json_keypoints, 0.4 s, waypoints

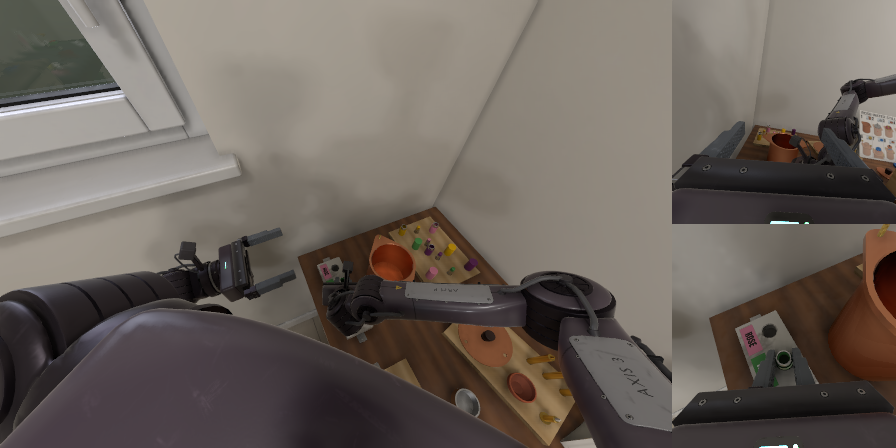R 381 124 43, 61 27 -74, 41 -91 0, 23. L 290 231 285, 73 -69 4, -69 -72 11, 110. Base. Camera 120 32 698, 55 24 -80, 41 -91 0
{"right": {"points": [307.0, 91.4, 131.8, 371.8, 143.9, 42.9, 389.3, 104.6, 42.9]}, "left": {"points": [203.5, 313.1, 280.2, 245.9, 184.0, 292.7, 335.1, 277.3, 277.8]}, "base": [0.0, 0.0, 0.000]}

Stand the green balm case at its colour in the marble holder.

{"right": {"points": [306.0, 91.4, 129.9, 367.9, 148.4, 40.2, 389.7, 99.4, 40.2]}, "left": {"points": [203.7, 313.4, 280.3, 246.1, 184.2, 292.7, 335.4, 277.5, 277.9]}}
